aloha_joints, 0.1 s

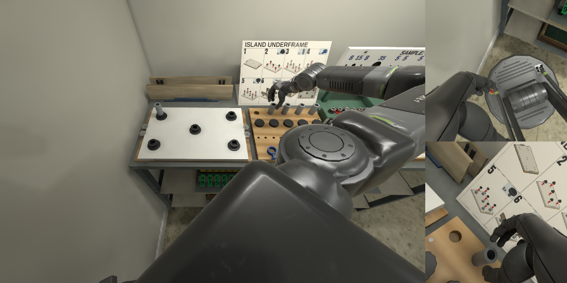R joints 76 116 -102 98 76 -29 24, 237 -677 916, 0 0 -100, 85 -52 0, 39, tips 15 20 124, 24 74 125, 6 74 125, -10 40 66, -21 39 60. L joints -34 10 -4 139 22 -102 28, 100 145 789, -61 -35 -71, -75 -2 66, 96, tips 15 12 123, 21 -106 124, 4 -106 125, -13 -107 122, -28 -104 102. Torso joints 336. Base. Head -46 54. Camera 44 -55 1418, 40 -42 -81, -72 -69 1
[-0.600, 0.174, -0.066, 2.435, 0.389, -1.781, 0.491, 1.00, 0.015, 0.012, 0.123, 0.021, -0.106, 0.124, 0.004, -0.106, 0.125, -0.013, -0.107, 0.122, -0.028, -0.104, 0.102, 1.334, 2.019, -1.787, 1.716, 1.333, -0.506, 0.426, 0.41, 0.015, 0.020, 0.124, 0.024, 0.074, 0.125, 0.006, 0.074, 0.125, -0.010, 0.040, 0.066, -0.021, 0.039, 0.060, 0.336, 0.000, 0.000, 0.000, -0.803, 0.942]

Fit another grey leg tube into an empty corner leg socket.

[-0.600, 0.174, -0.065, 2.435, 0.389, -1.781, 0.490, 1.00, 0.015, 0.012, 0.123, 0.021, -0.106, 0.124, 0.004, -0.106, 0.125, -0.013, -0.107, 0.122, -0.028, -0.104, 0.102, 1.332, 1.995, -1.839, 1.699, 1.292, -0.455, 0.471, 0.33, 0.015, 0.023, 0.124, 0.024, 0.069, 0.125, 0.006, 0.070, 0.125, -0.010, 0.040, 0.066, -0.021, 0.039, 0.060, 0.336, 0.000, 0.000, 0.000, -0.801, 0.939]
